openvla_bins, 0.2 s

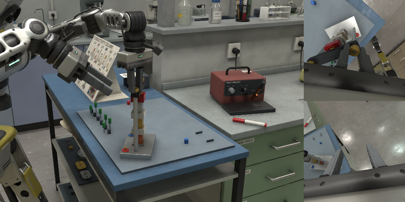R -111 -37 865, 78 55 29, 11 34 -93, 55. L -53 -43 1122, 0 94 34, -68 25 -69, 23. Base. Camera 607, 0 -94 -34

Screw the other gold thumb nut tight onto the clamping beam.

128 128 128 128 128 128 127 128 128 128 128 206 156 41 128 128 128
